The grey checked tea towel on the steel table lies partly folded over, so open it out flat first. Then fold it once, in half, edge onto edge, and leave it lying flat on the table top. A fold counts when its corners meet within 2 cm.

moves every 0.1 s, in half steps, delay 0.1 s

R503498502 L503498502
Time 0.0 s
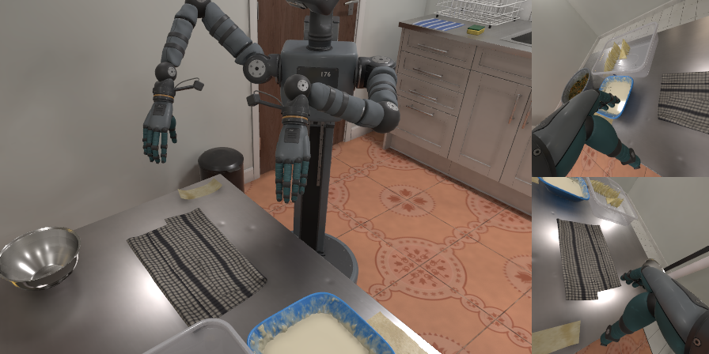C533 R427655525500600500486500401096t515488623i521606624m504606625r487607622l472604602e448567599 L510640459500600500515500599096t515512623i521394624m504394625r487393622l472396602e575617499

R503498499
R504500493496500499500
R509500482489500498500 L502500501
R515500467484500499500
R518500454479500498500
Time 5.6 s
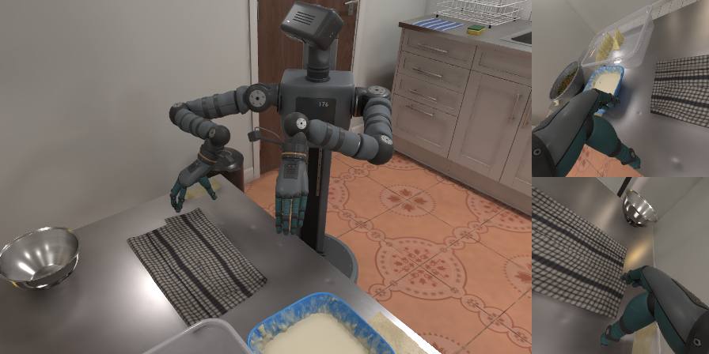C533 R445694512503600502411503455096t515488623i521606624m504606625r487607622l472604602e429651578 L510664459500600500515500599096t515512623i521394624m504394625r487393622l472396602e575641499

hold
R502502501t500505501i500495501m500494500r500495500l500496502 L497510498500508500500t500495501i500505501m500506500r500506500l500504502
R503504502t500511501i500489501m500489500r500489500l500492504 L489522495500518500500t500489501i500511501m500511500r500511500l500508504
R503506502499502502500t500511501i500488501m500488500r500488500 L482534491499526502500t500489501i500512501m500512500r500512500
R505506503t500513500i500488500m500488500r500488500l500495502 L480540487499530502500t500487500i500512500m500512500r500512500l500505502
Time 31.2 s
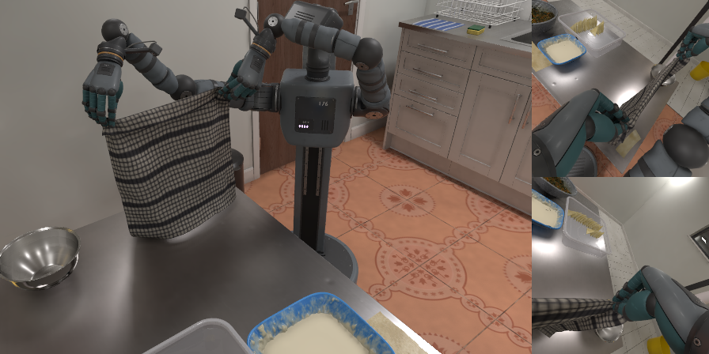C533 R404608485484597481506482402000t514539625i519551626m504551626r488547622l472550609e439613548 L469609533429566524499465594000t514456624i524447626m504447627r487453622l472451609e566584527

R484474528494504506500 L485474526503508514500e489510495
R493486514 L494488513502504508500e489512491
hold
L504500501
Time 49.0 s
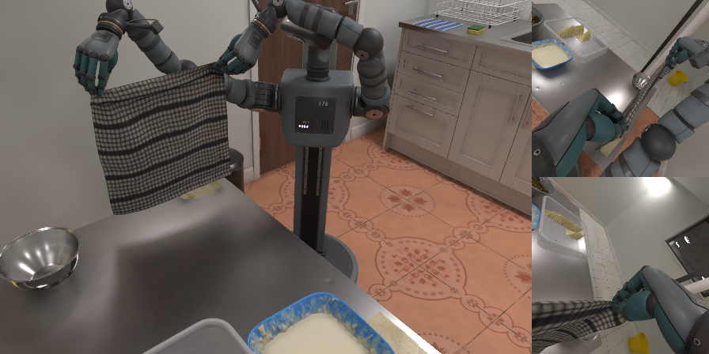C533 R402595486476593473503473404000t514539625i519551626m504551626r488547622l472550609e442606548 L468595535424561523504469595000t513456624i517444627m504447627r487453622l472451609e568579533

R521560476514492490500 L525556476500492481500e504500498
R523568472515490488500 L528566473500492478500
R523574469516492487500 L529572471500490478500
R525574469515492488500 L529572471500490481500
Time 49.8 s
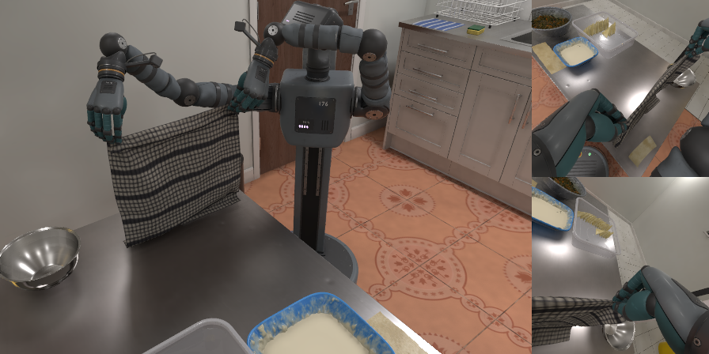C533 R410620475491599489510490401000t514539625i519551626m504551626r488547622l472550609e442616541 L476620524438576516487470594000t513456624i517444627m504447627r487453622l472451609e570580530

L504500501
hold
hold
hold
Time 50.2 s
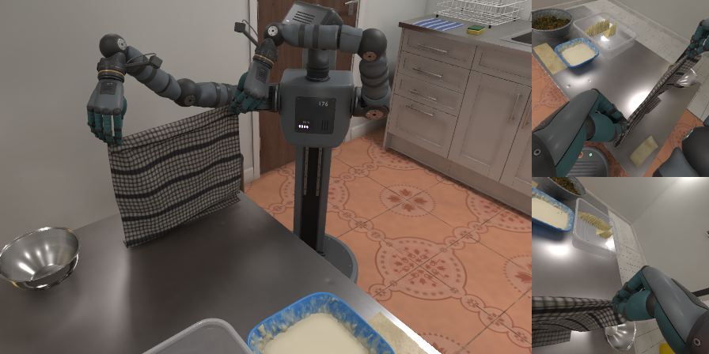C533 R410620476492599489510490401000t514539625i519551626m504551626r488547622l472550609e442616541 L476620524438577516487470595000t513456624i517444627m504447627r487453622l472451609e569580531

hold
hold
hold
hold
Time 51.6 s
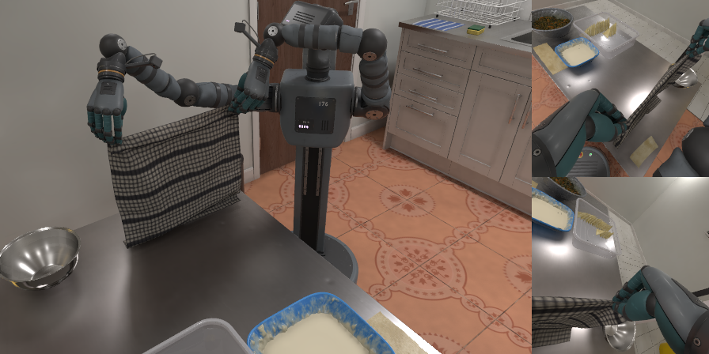C533 R410620475492599489510490401000t514539625i519551626m504551626r488547622l472550609e442616541 L476620524438577516487470594000t513456624i517444627m504447627r487453622l472451609e569580531

hold
hold
Le495512482
Le489524469
Le485530464
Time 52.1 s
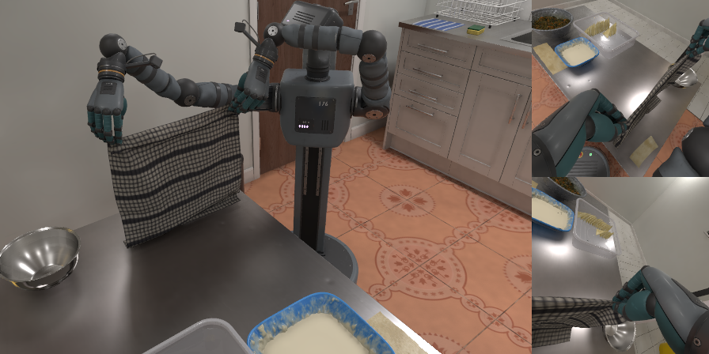C533 R410620475492599489510490401000t514539625i519551626m504551626r488547622l472550609e442616541 L476620524438577516487470594000t513456624i517444627m504447627r487453622l472451609e569582528

Le484532466
R499488509499502502500 L499488504501500503500
R491470518494504506500 L491470513502504508500
R489454524490504508500 L490456519499506512500
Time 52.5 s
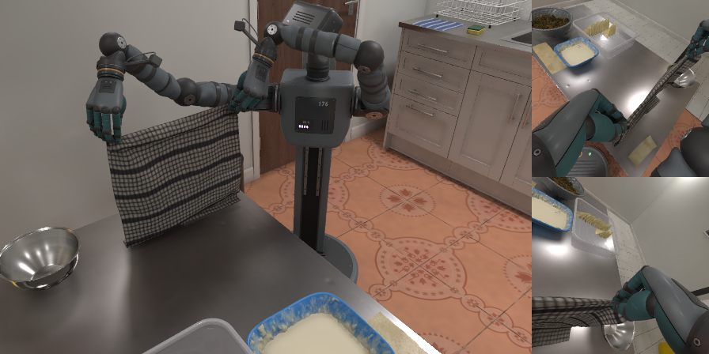C533 R409617477490599487509488401000t514539625i519551626m504551626r488547622l472550609e442615542 L475617525436575517489469594000t513456624i517444627m504447627r487453622l472451609e567586524

R488448526489506509500 L491450521498506513500
R489446524489506509500 L491446521498506513500
R489446524489506509500 L491446518498506513500
R490448522489506509500 L491450518498506513500
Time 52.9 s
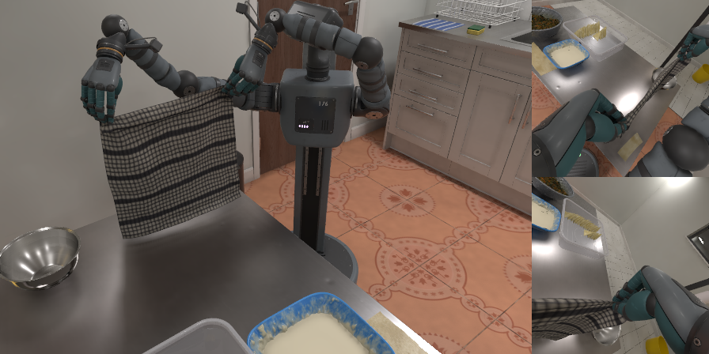C533 R406605481483596480505480402000t514539625i519551626m504551626r488547622l472550609e442610545 L472605530430569520496469595000t513456624i517444627m504447627r487453622l472451609e566584527

R490452522489506509500 L492452519497506515500
R491460521490504508500 L492460519498506513500e502492511
R490470522493504507500 L492470519501504513500
R488484521497504505500 L491482518502504511500
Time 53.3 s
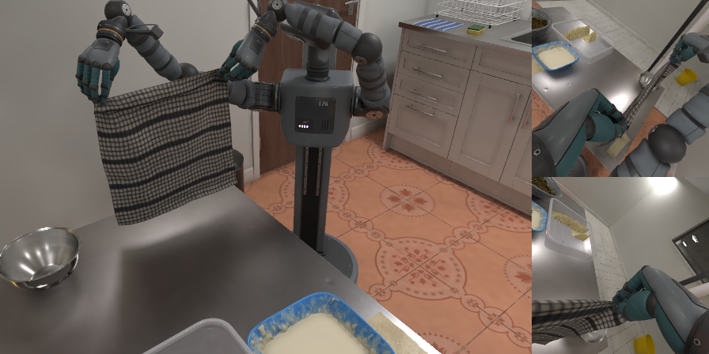C533 R403596486477594474503474404000t514539625i519551626m504551626r488547622l472550609e442606548 L469596534425562522503469595000t513456624i517444627m504447627r487453622l472451609e566582529

R490494519498502503500 L491492518503506509500
R488500518 L492498516504506508500
R490500519 L493500517504504508500
R491500518501502503500 L493502517503504507500
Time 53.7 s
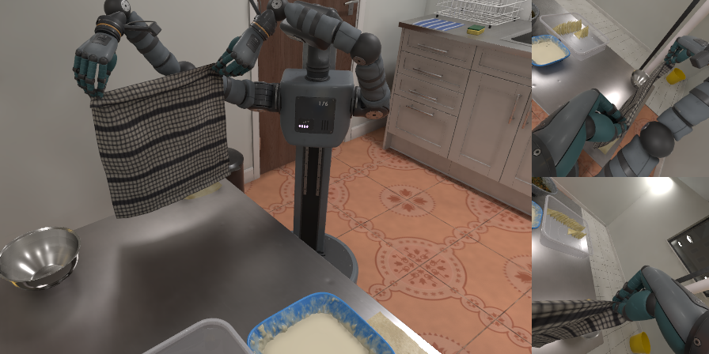C533 R400595489476593473502473404000t514539625i519551626m504551626r488547622l472550609e441606550 L466595538422557527508466594000t513456624i517444627m504447627r487453622l472451609e565583529

R491500518 L493502517503504507500
R493502514 L497500512503504507500e491512489
hold
hold
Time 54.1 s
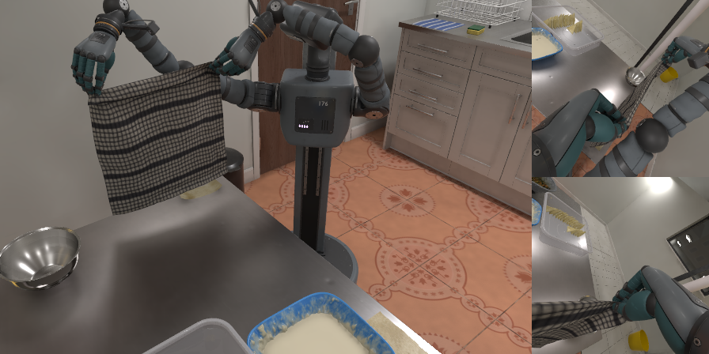C533 R398595492475593474502473404000t514539625i519551626m504551626r488547622l472550609e441606551 L464595540421553530512465593000t513456624i517444627m504447627r487453622l472451609e564584527

hold
hold
hold
hold
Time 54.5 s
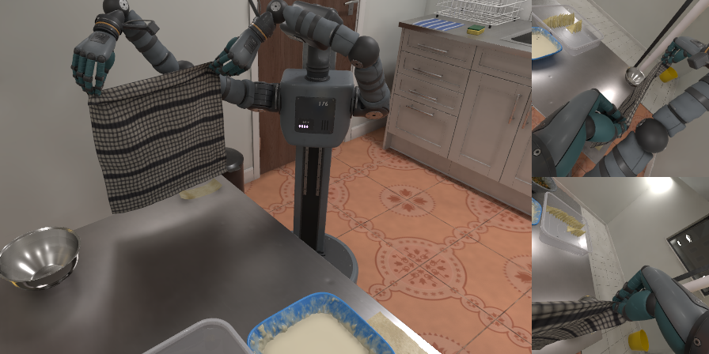C533 R398595492475593474502473404000t514539625i519551626m504551626r488547622l472550609e441606551 L464595540421553530512465593000t513456624i517444627m504447627r487453622l472451609e564584527

hold
hold
hold
hold
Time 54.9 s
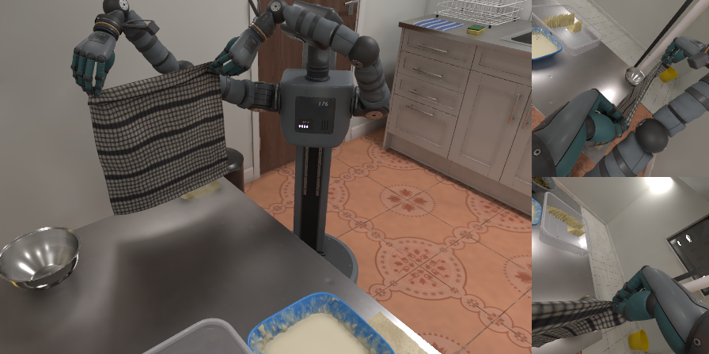C533 R398595492475593474502473404000t514539625i519551626m504551626r488547622l472550609e441606551 L464595540421553530512465593000t513456624i517444627m504447627r487453622l472451609e564584527

hold
hold
hold
hold
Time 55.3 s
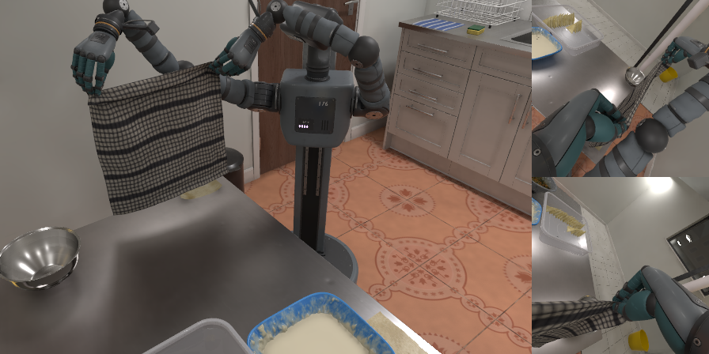C533 R398595492475593474502473404000t514539625i519551626m504551626r488547622l472550609e441606551 L464595540421553530512465593000t513456624i517444627m504447627r487453622l472451609e564584527

hold
hold
hold
hold
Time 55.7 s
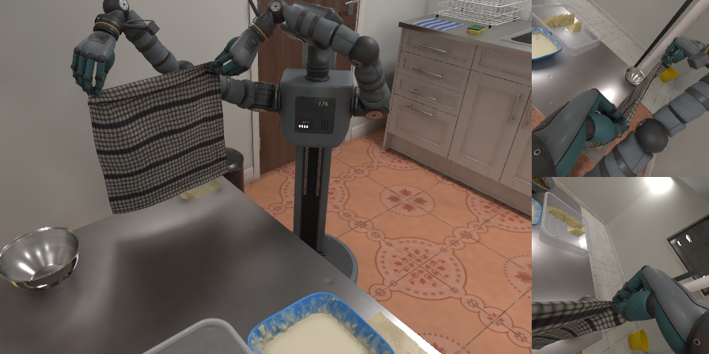C533 R398595492475593474502473404000t514539625i519551626m504551626r488547622l472550609e441606551 L464595540421553530512465593000t513456624i517444627m504447627r487453622l472451609e564584527

hold
hold
hold
hold
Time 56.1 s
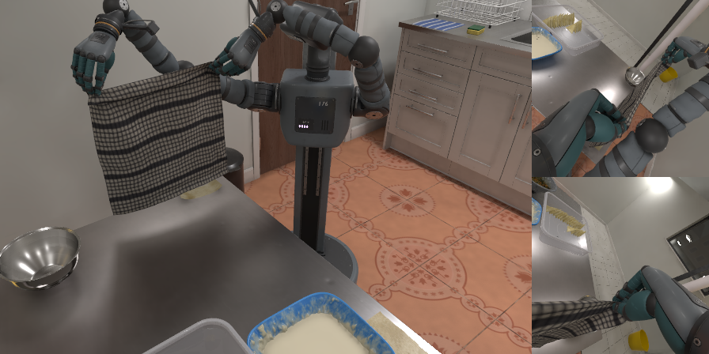C533 R398595492475593474502473404000t514539625i519551626m504551626r488547622l472550609e441606551 L464595540421553530512465593000t513456624i517444627m504447627r487453622l472451609e564584527

hold
hold
hold
R513532473504490501500 L501496491505494503500e501498503
R525564444507482500500 L496494481510490507500e504494508
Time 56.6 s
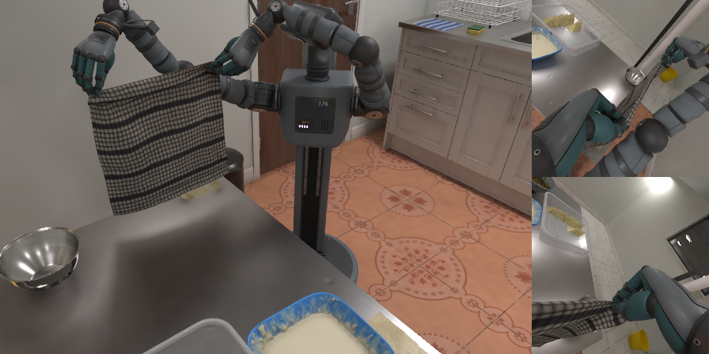C533 R398596491475593474503473404000t514539625i519551626m504551626r488547622l472550609e441606551 L464595540421553530511464593000t513456624i517444627m504447627r487453622l472451609e564584527

R531568427506480502500 L488498471513488509500e502494508
R532556426503482502500 L486504467512488508500e498496506
R526542438501486503500 L494516470507490504500e501494506
R516534453499490502500 L503528473503490499500e507494504
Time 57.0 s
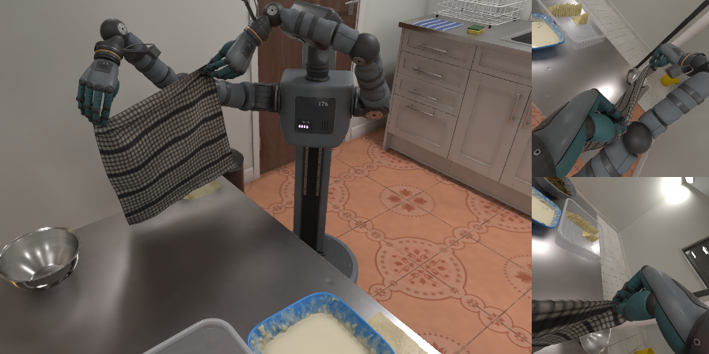C533 R405609476478594475516478404000t514539625i519551626m504551626r488547622l472550609e441613544 L460596533416546528506456590000t513456624i517444627m504447627r487453622l472451609e565583529

R513532463499494502500 L513534470499492494500e508494503
R514536464500496500500 L518538466497492491500e507500497
R515540467502498497500 L522546467494490487500e502504497
R517546471506500494500 L525554469495488482500e498504496
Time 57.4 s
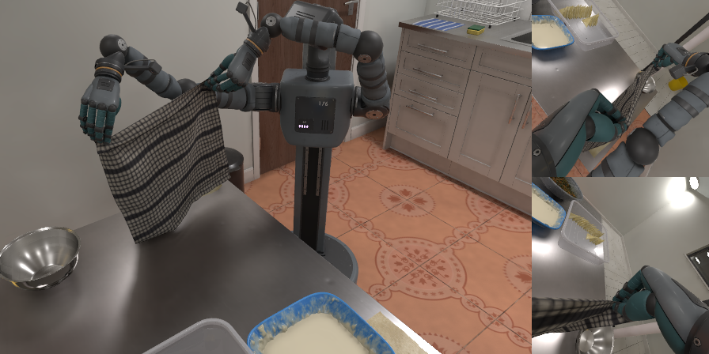C533 R407617466479595475520479404000t514539625i519551626m504551626r488547622l472550609e443617539 L462606525417552521496457590000t513456624i517444627m504447627r487453622l472451609e567582530

R518560473507500493500 L534556463496484481500
R518574476508502491500 L543558457495482478500
R517574478509502489500 L543564457497486476500
R517562482508502491500 L538566465499488476500
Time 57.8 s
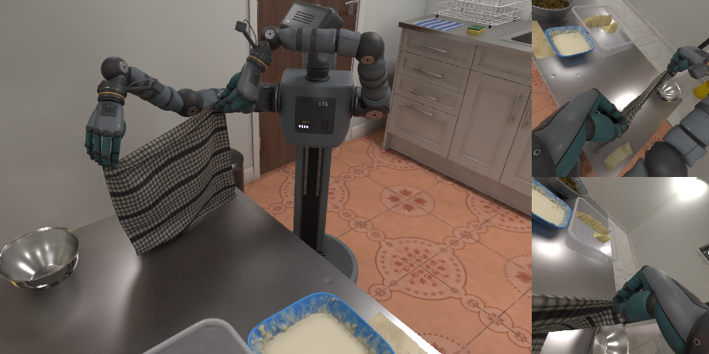C533 R411631461486597482518484403000t514539625i519551626m504551626r488547622l472550609e443624536 L470619516425565511479462590000t513456624i517444627m504447627r487453622l472451609e568582528

R513538492506502494500 L525544480498492484500
R507514500 L512516496
hold
hold
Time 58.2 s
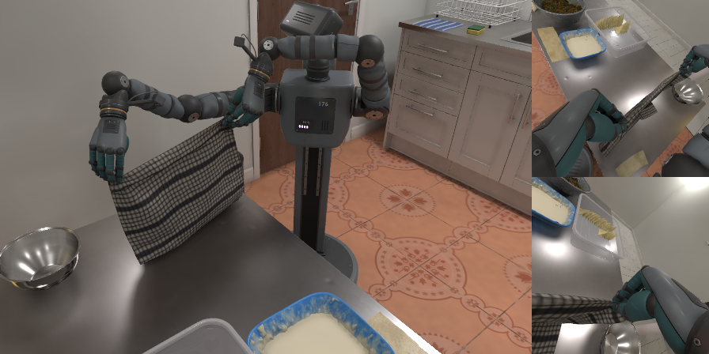C533 R412636460488598484516486402000t514539625i519551626m504551626r488547622l472550609e443626536 L472625514429570508474464589000t513456624i517444627m504447627r487453622l472451609e567583527

L506500499
hold
hold
hold
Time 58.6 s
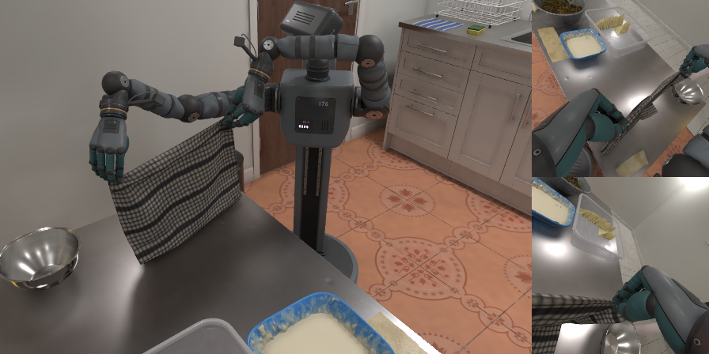C533 R412636459488598484516486402000t514539625i519551626m504551626r488547622l472550609e443626536 L473625513429570508474464589000t513456624i517444627m504447627r487453622l472451609e567583527

hold
hold
hold
hold
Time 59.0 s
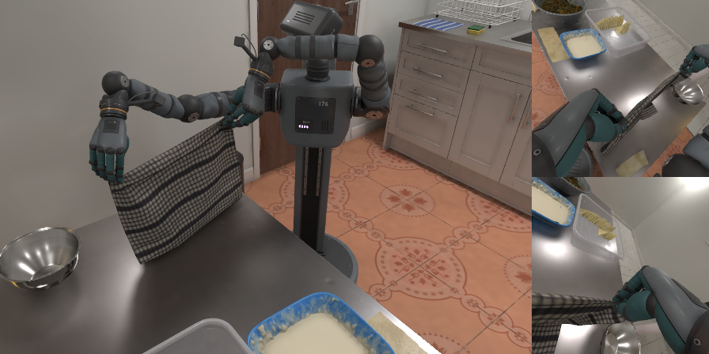C533 R412636459488598484516486402000t514539625i519551626m504551626r488547622l472550609e443626536 L473625513429570508474464589000t513456624i517444627m504447627r487453622l472451609e567583527

hold
hold
hold
hold
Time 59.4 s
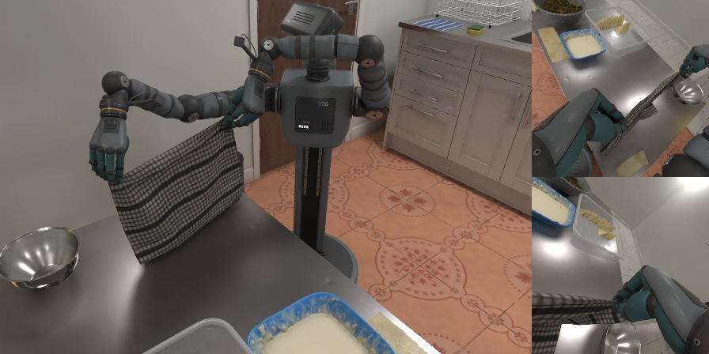C533 R412636459488598484516486402000t514539625i519551626m504551626r488547622l472550609e443626536 L473625513429570508474464589000t513456624i517444627m504447627r487453622l472451609e567583527

hold
hold
hold
hold
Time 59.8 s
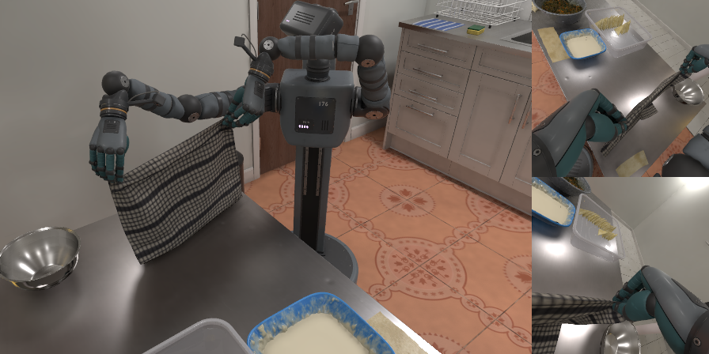C533 R412636459488598484516486402000t514539625i519551626m504551626r488547622l472550609e443626536 L473625513429570508474464589000t513456624i517444627m504447627r487453622l472451609e567583527

hold
hold
hold
hold
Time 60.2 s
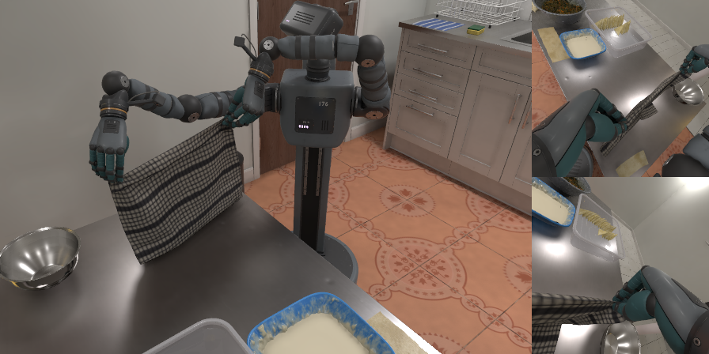C533 R412636459488598484516486402000t514539625i519551626m504551626r488547622l472550609e443626536 L473625513429570508474464589000t513456624i517444627m504447627r487453622l472451609e567583527

hold
hold
R508482506498504499500 L519488493497504491500
R514460507497508498500 L532474485492506483500
R522440510497512498500 L544462477487508477500
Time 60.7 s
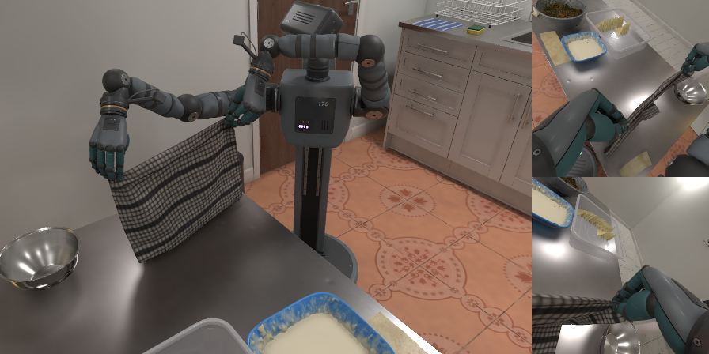C533 R413632460489598484513485402000t514539625i519551626m504551626r488547622l472550609e444625536 L475622512434575508474468591000t513456624i517444627m504448627r487453622l472451609e568583527

R526428512497514498500e509462501 L552458472483510472500
R527422513497514498500 L556454470482510469500
R527424513495516497500 L555454471482510469500
R536430519496518495500 L561456469485512468500e514488512
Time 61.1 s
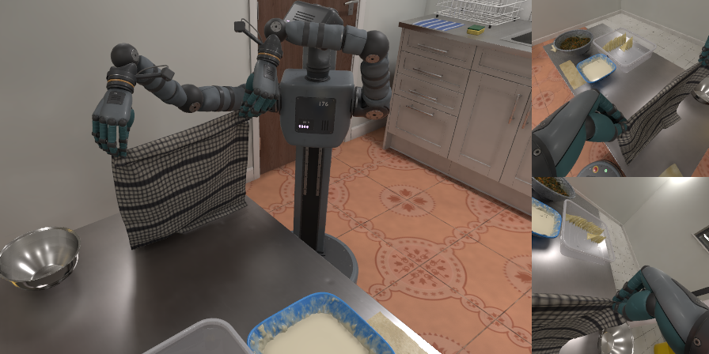C533 R418616462489598482502482402000t514539625i519551626m504551626r488547622l472550609e446617536 L487613505453588502476485596000t513456624i517444627m504448626r487453622l472451609e571580529

R548438525499520494500 L573460466487512470500e527490506
R563454532503520492500 L586470468490514475500e544496495
R574468537507520490500 L595476469494516477500e557500487
R582476540508520491500 L596482470497514479500e559502486
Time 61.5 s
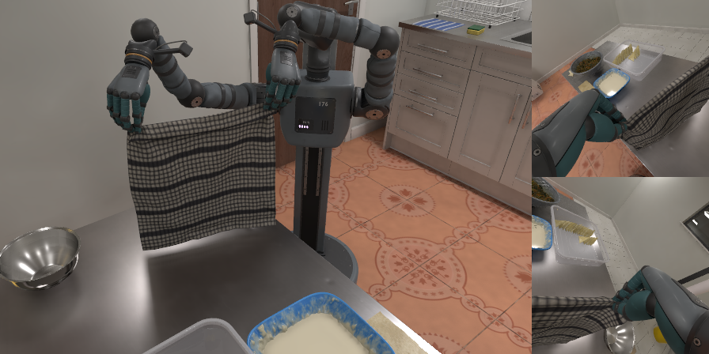C533 R431606468491598485486484402000t514539625i519551626m504551626r488547622l472550609e447615536 L506606497472596499485497599000t513457624i517444627m504448626r487453622l472451609e581579529

R582480542508520491500 L595484469497514479500e558504488
R581484541509520489500e504488501 L595484469498516477500e557508490
R582482542509520489500e497466522 L595484472498516477500e555510493
R583482545508520488500e493452536 L595486472497516479500
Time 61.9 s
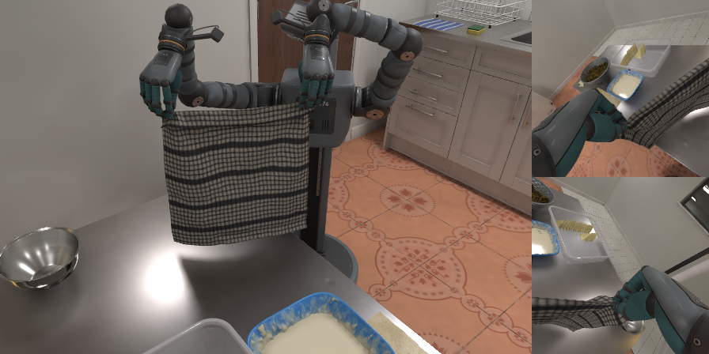C533 R448601476496600491470490405000t514539625i519551626m504551626r488547622l472550609e447611537 L527603490488599500496499600000t513457624i517445627m504448626r487453622l472451609e595580528

R585484546507520486500e497448541 L594486471498516482500
R586490547502518482500e498456539 L591490467497520486500
R588496551500514478500e495470537 L589496463498526489500
R590502552495512475500e492478533 L583500461499528494500
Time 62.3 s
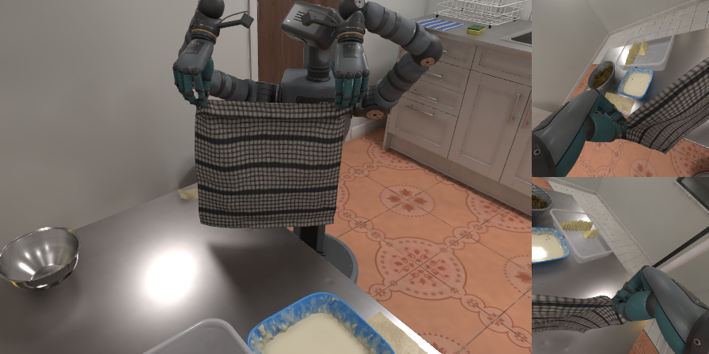C533 R467599486507599492457496410000t514539625i519551626m504551626r488547622l472550609e446602546 L547601483499600499512501599000t513457624i517445627m504448626r487453622l472451609e608585526

R590504552492510473500e490482534 L577504460499530497500
R590504552490508472500e493480536 L574504460498532499500
R590506552492508473500e498476539 L573506462498532499500
R590514552496510473500e501478532 L573514466500530500500
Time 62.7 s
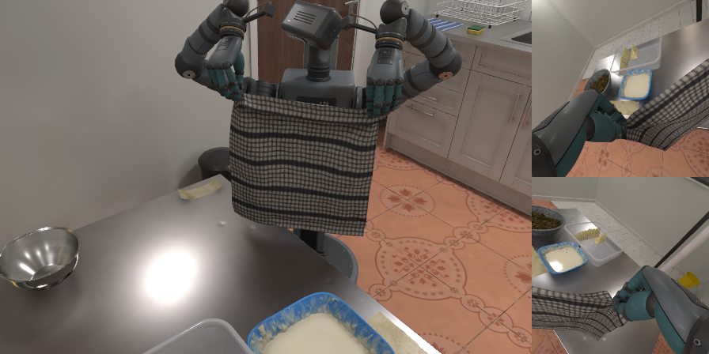C533 R487600497525595483450498413000t514539625i519551626m504551626r488547622l472550609e444598554 L564602473499600499535501594000t513457624i517445627m504448626r487453622l472451609e620593525

R586524552499512476500e505484515 L569524471500528500500
R570536546505512482500 L557538483498522499500
R552544537510510488500 L542548494498516499500
R536542529512510493500 L527548503501510498500
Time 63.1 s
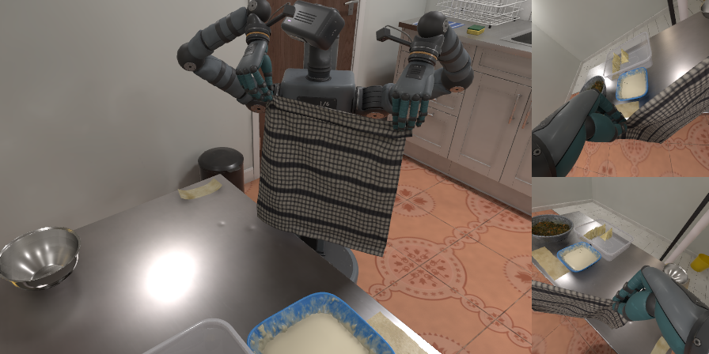C533 R504607505537591482443507418000t514539625i519551626m504551626r488547622l472550609e446595556 L577610469499600499551501586000t513457624i517445627m504448626r487453622l472451609e629602525

R523538523512508496500 L517540507501506498500
R509524515 L508522506
hold
R497502505 L499500502
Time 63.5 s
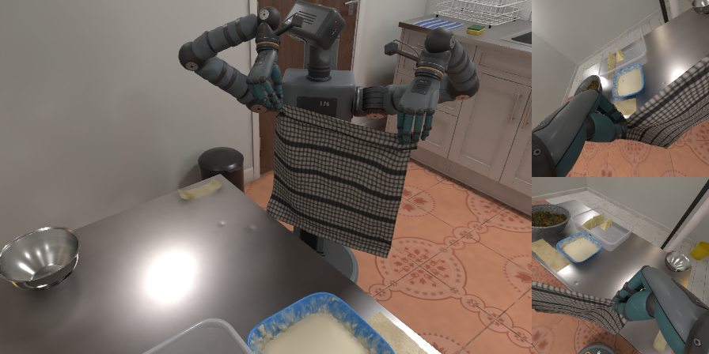C533 R507612508538591485441512420000t514539625i519551626m504551626r488547622l472550609e447594555 L579616469499600500553500585000t513457624i517445627m504448626r487453622l472451609e633606526

hold
R498500503502500501500
hold
R497502505
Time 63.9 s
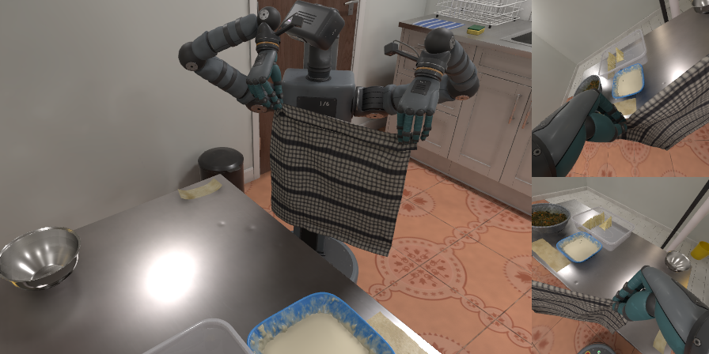C533 R507612508538591486441512420000t514539625i519551626m504551626r488547622l472550609e447594555 L579616469500600500553500585000t513457624i517445627m504448626r487453622l472451609e633606526

hold
hold
hold
hold
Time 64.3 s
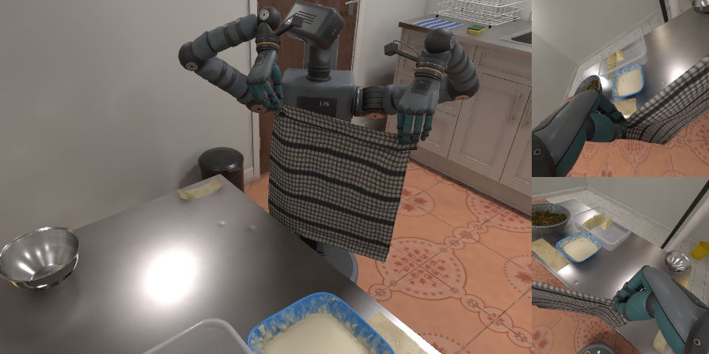C533 R507612508538591486441512420000t514539625i519551626m504551626r488547622l472550609e447594555 L579616469500600500553500585000t513457624i517445627m504448626r487453622l472451609e633606526

hold
hold
hold
hold
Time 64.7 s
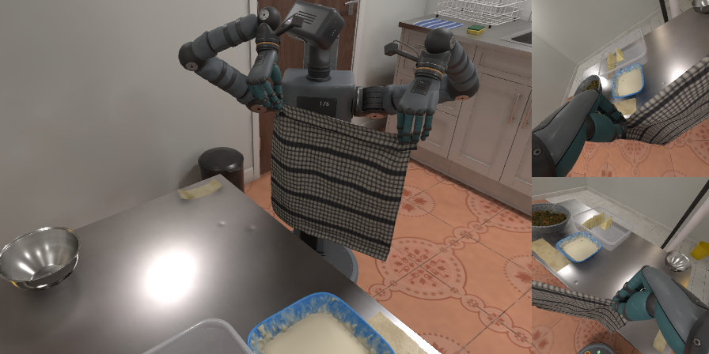C533 R507612508538591486441512420000t514539625i519551626m504551626r488547622l472550609e447594555 L579616469499600500553500585000t513457624i517445627m504448626r487453622l472451609e633606526

hold
hold
hold
hold
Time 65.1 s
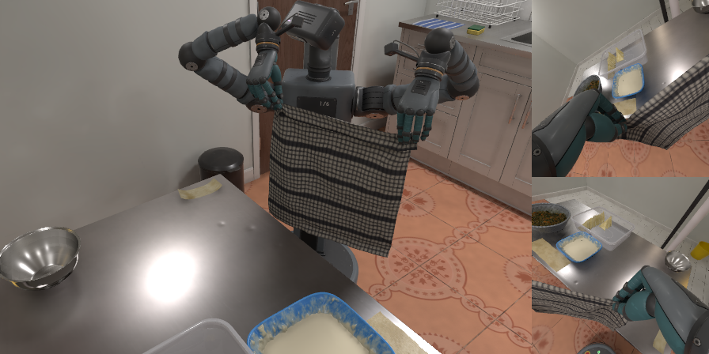C533 R507612508538591486441512420000t514539625i519551626m504551626r488547622l472550609e447594555 L579616469499600500553500585000t513457624i517445627m504448626r487453622l472451609e633606526

hold
hold
hold
hold
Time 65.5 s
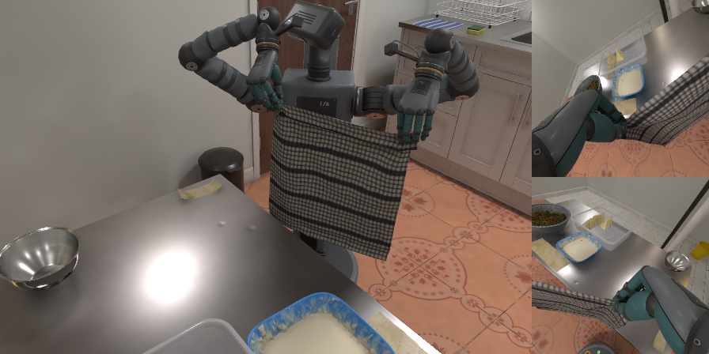C533 R507612508538591486441512420000t514539625i519551626m504551626r488547622l472550609e447594555 L579616469499600500553500585000t513457624i517445627m504448626r487453622l472451609e633606526

hold
hold
hold
hold
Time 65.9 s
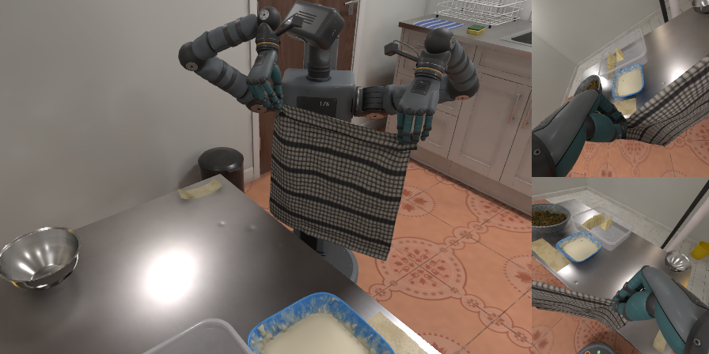C533 R507612508538591486441512420000t514539625i519551626m504551626r488547622l472550609e447594555 L579616469499600500553500585000t513457624i517445627m504448626r487453622l472451609e633606526

hold
hold
hold
hold
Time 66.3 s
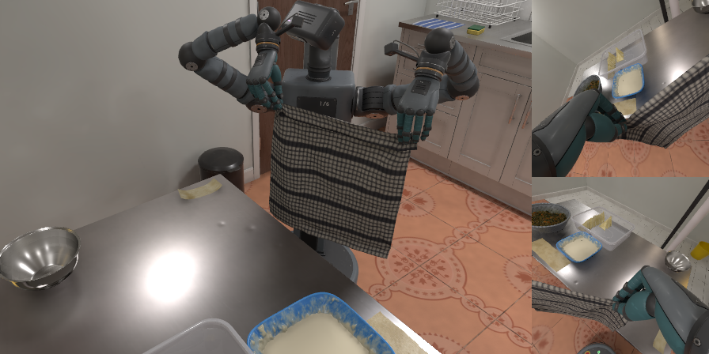C533 R507612508538591486441512420000t514539625i519551626m504551626r488547622l472550609e447594555 L579616469499600500553500585000t513457624i517445627m504448626r487453622l472451609e633606526

hold
hold
hold
hold
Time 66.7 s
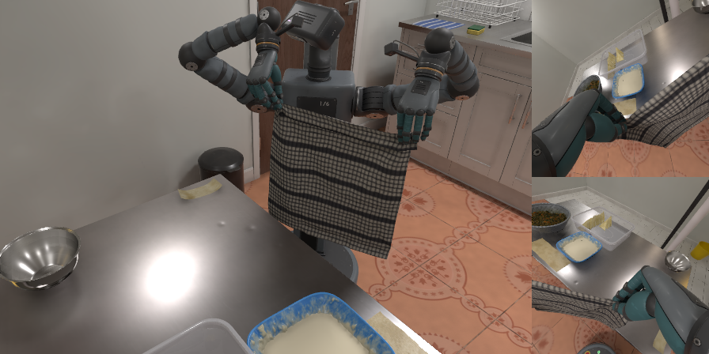C533 R507612508538591486441512420000t514539625i519551626m504551626r488547622l472550609e447594555 L579616469499600500553500585000t513457624i517445627m504448626r487453622l472451609e633606526

hold
hold
hold
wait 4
R477500499502502504500 L479500496
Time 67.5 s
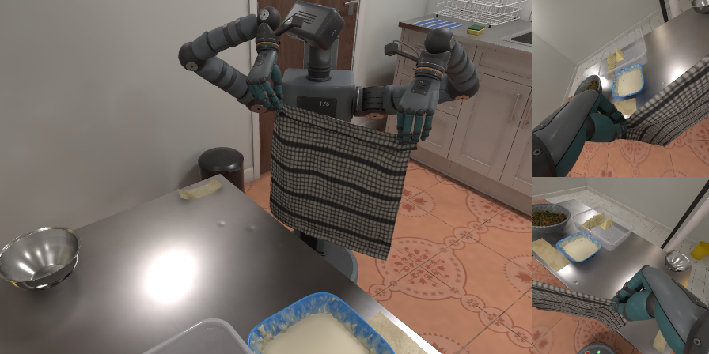C533 R507612508538591486441512420000t514539625i519551626m504551626r488547622l472550609e447594555 L579616469499600500553500585000t513457624i517445627m504448626r487453622l472451609e633606526

R453498491500502507500 L456502487499498502500
R437500483499502509500 L439502479
R429500477498504511500 L431500474
R426500475496504509500 L428498471e445476471
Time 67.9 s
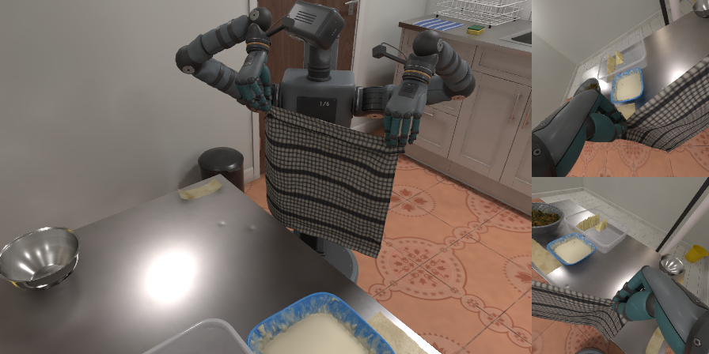C533 R498612504533593485439508421000t514539625i519551626m504551626r488547622l472550609e444597556 L569616466499600500553501585000t513457624i517445627m504448626r487453622l472451609e628604522

R426500475496504509500 L428498471
R427500476498504511500 L427496473
R427500476499506512500e485516512 L428500471
R428502474501508513500e492510509 L429500470
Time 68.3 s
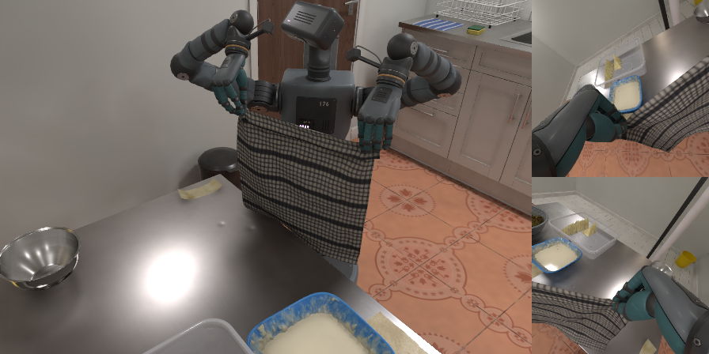C533 R480612497525595481436502423000t514539625i519551626m504551626r488547622l472550609e439603559 L551616458499600500553501585000t513457624i517445627m504448626r487453622l472451609e612599514

R428500474506510513500 L431500471
R428500474508510513500 L429498473
R431500474508510513500 L431498474
R436500477507510512500 L437500475
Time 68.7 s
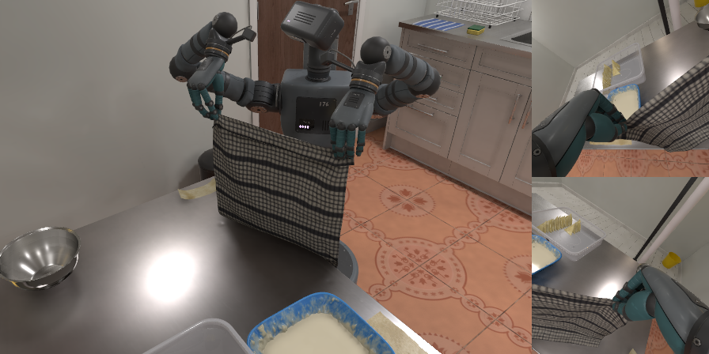C533 R464612490515598484431499428000t514539625i519551626m504550626r488547622l472550609e439604558 L536616452499600500553500585000t513457624i517445627m504448626r487453622l472451609e596598510

R446500481507510512500 L448498477
R455500485506508509500 L456498483
R464500489504506508500 L466500487
R480500494 L483500493
